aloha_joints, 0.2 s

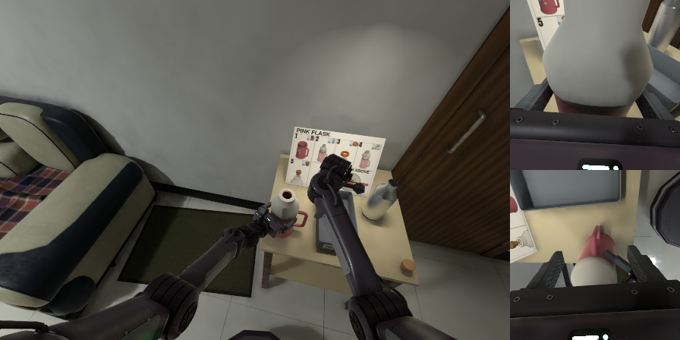R joints 22 1 -15 80 48 -96 65, 565 -197 265, 12 0 -99, -98 15 -12, 88. L joints 23 -9 -20 29 -21 16 -13, 599 -87 139, 70 -64 -31, -68 -74 0, 105. Torso joints 915. Base. Camera 136 3 904, 67 4 -74, 5 -100 0
[0.401, -0.151, -0.342, 0.514, -0.367, 0.278, -0.227, 0.96, 0.382, 0.019, -0.267, 1.396, 0.844, -1.679, 1.133, 0.80, 0.915, 0.000, 0.000, 0.000]

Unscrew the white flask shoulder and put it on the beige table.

[0.397, -0.150, -0.342, 0.522, -0.369, 0.277, -0.227, 0.85, 0.506, -0.044, -0.352, 1.244, 0.908, -1.715, 1.289, 0.80, 0.915, 0.000, 0.000, 0.000]
